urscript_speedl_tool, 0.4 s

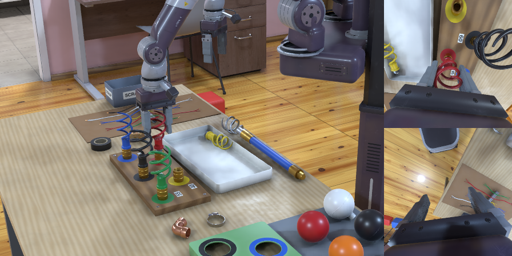R 51 625 2048, 0 100 0, -47 0 -88, 94. L -122 691 1589, 0 100 0, -92 0 -40, 49. Camera 803, -2 40 92, 100 4 0

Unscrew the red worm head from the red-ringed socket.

speedl(in_tool([0.000, 0.000, 0.000, 0.00, 0.00, 0.00]), a=5) # right
rq_move(0) # right
speedl(in_tool([-0.001, 0.001, -0.001, 0.00, -0.01, -2.22]), a=5) # left
rq_move(140) # left
